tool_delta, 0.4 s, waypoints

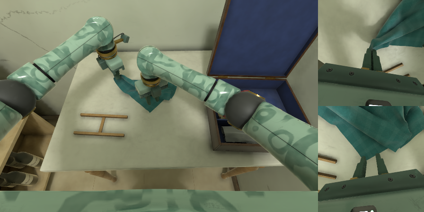R -26 522 355, 0 100 0, 88 0 47, 26. L -178 479 450, 0 100 7, 60 6 -80, 2. Base. Head 0 58. Camera 567, 0 85 53, 100 0 0

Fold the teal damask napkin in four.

R496486517500500467500 L500500500500500500502 B500500500
